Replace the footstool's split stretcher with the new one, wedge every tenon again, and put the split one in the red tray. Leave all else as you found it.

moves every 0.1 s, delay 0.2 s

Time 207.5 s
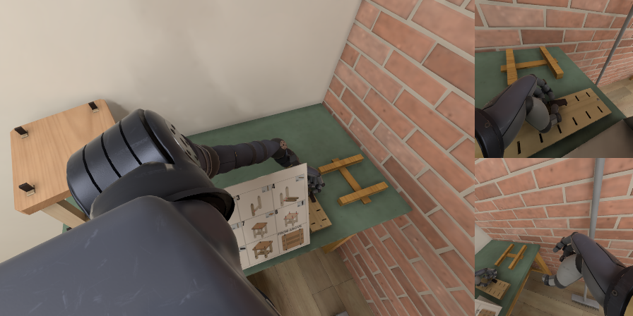C554 R621612243475565572595500532037t515511624i515582626m506544574r490541566l479539560e567601135 L570681344516574435403500477004t518467606i519441608m506456567r490458559l479459554e479613333 E558554

L493501513
L493501515
L493501516
L493501515
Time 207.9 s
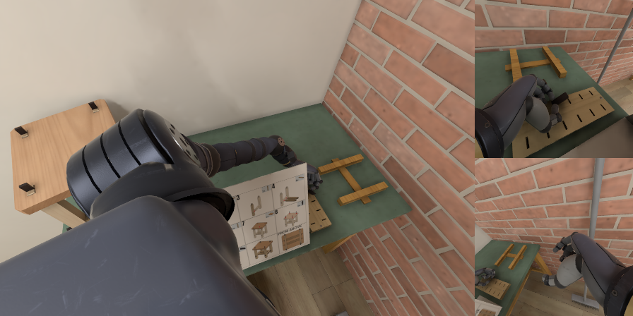C554 R621612244475565572595500532037t515511624i515582626m506544574r490541566l479539560e567601135 L568681348516574435403500476004t518467607i519441608m506456567r490458559l479459554e480612334 E558554

L493501515
L493501515
L493501515
L493502515
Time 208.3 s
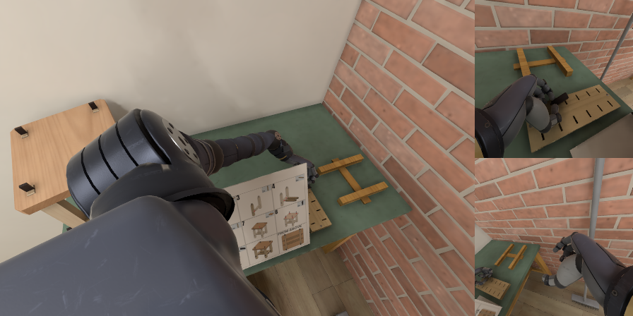C554 R621612244475565572595500532037t515511624i515582626m506544574r490541566l479539560e567601135 L566681354516574435403500476004t518467607i519441608m506456567r490458559l479459554e482611336 E558554

L494501514
L496501508
L499500503
hold
